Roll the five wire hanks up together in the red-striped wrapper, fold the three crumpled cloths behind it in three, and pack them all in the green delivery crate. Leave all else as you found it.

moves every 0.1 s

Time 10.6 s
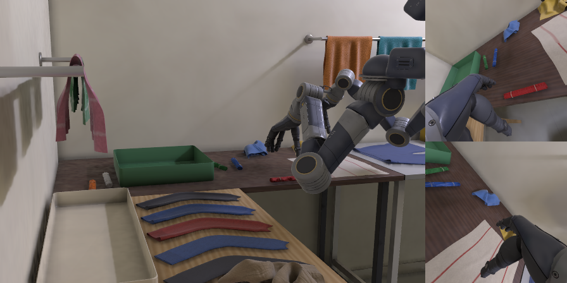C511 R609578728500600500444500583096t515488623i521606624m504606625r487607622l472604602e684577703 L565585652500600500555500417096t515512623i521394624m504394625r487393622l472396602e570583570

R501499500 L501499500t500499500i500501500m500501500r500501500
R504499499 L501500500t500491501i500509501m500509500r500509500l500507504
R510499499500501500500 L502501500500501500500t500488501i500513501m500512500r500512500l500509505
R518499499500502500500 L503501501t500485501i500514501m500512500r500512500l501509504
R527498498500503500500 L503502503500502500500t500487500i500512500m500512500r500512500l501510504
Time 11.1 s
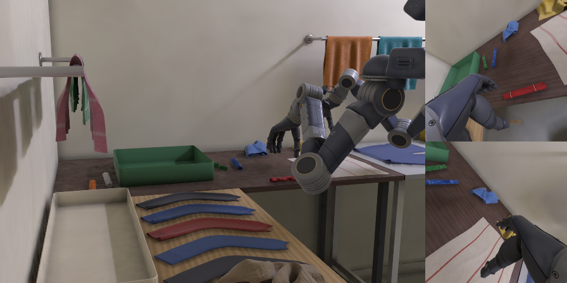C511 R614578728500600500446500584096t515488623i521606624m504606625r487607622l472604602e686578703 L565586652500600500554500416074t515497625i521410626m504407625r488407622l472406607e570583570

R535497497500504500500 L503503504500502500500t500496500i500499500m500503500r500507500
R542497496500504500500 L504504504500503500500t500488500i500506500m500504500r500507500l500507501
R546497496500504500500 L505505506500504501500t500496500i500504500m500504500r500503500
R548497496500505500500 L505506507500504501500t500498500i500503500m500505500r500503500
R548497497500505500500e529507499 L506507507500504500500t500496500i500501500m500502500
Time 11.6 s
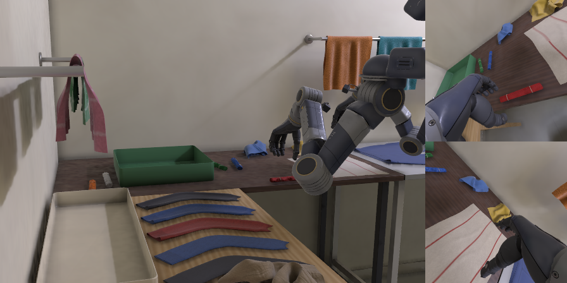C511 R635576726500600501452499588096t515488623i521606624m504606625r487607622l472604602e697585700 L567588655500600499550500413058t515489625i521416626m504414625r488415622l473414609e571584571

R547496497500505500500e544494510 L506507508501505500500t501481497i500509499m500504499
R548496496499505499500e555485515 L506508509501506500500t500501500i500499500m500501500
R549497496499505499500e556484509 L507509510500506500500t500508500i500498500m500501500
R548498496499505500500e552488500 L507510510500506500500
R547497496500505500500e548491494 L506509509500506500500
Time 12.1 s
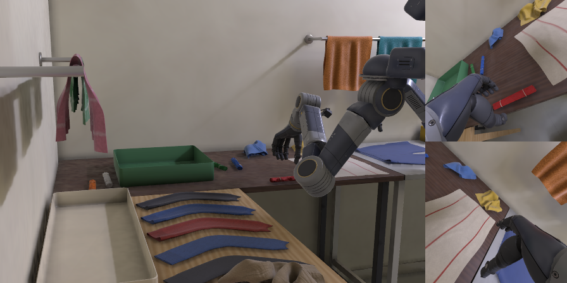C511 R660575724500600500461500592096t515488623i521606624m504606625r487607622l472604602e725580703 L570593660500600500540500408057t515488624i521416626m504416625r488416622l473414609e572586572

R547497496500505499500e544494488 L505508508500505500500
R547496496500505499500e545493483 L505507507500505500500
R547496496499505500500e550489478 L505506507501504500500
R547497496499505500500e553485472 L504505506501504501500
R543497496500504500500e549482468 L503504504500503501500
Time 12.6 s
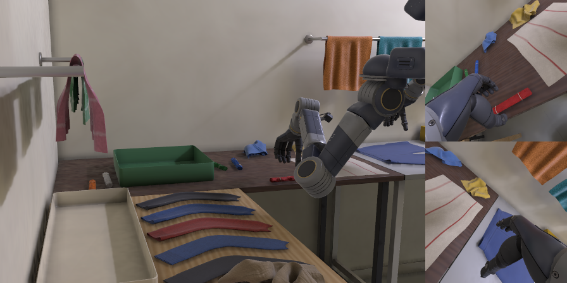C511 R688573722500600500470500596096t515488623i521606624m504606625r487607622l472604602e751575692 L572598665500600500531500405058t515490624i521416626m504417625r488416622l473414609e573587574

R536497497500504500500e541483468 L503504503500502500500
R527498497500503500500e529487473 L502503502
R519498498500502500500e518492481 L501502501500501500500
R510499499e509495490 L500501501500501500500
R504499500 L500500500
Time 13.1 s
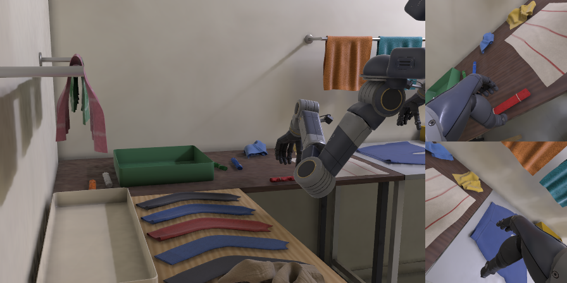C511 R699573722500600500474500597096t515488623i521606624m504606625r487607622l472604602e766569679 L573599666500600500529500404058t515490624i521416626m504417625r488416622l473414609e573587574

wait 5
R500499498 L501499499
hold
L500499499
hold
hold
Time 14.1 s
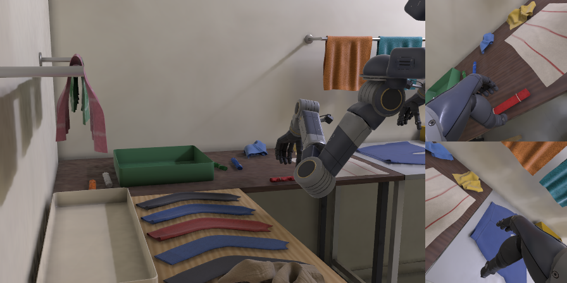C511 R699573721500600500474500597096t515488623i521606624m504606625r487607622l472604602e766569679 L573599666500600500529500404058t515490624i521416626m504417625r488416622l473414609e573587574

L500503499t500494500i500505500m500505500r500505500l500506500
R501500499 L500507499
L501512499i500505500m500505500r500505500
L501517499t500496500m500501500
L500519499t500487498i500507499m500503499
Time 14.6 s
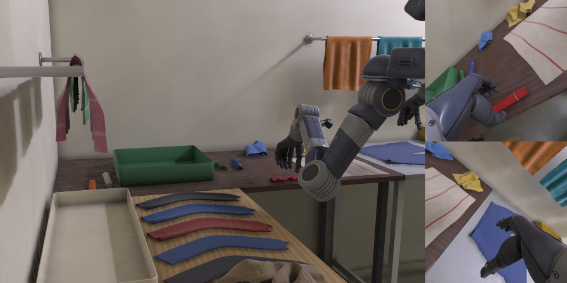C511 R699573721500600500474500597096t515488623i521606624m504606625r487607622l472604602e766569679 L573603666500600500529500404047t515484624i521422626m504422625r488421622l472420609e577590573

L500518499t500497500i500503500m500501500
L500514499t500504500i500499500
L501509499
L500504499
hold
